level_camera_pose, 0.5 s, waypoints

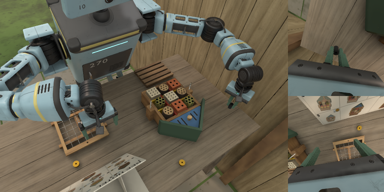R -149 652 365, 0 100 0, -85 0 -52, 110. L 458 750 567, 1 100 -1, -74 1 67, 16. Base. Camera 1651, 2 77 63, 100 -2 0
R463663341500600500415500448110 L615687392501600499426501567016 B500500500

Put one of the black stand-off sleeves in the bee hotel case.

L614667392501600500441500580011
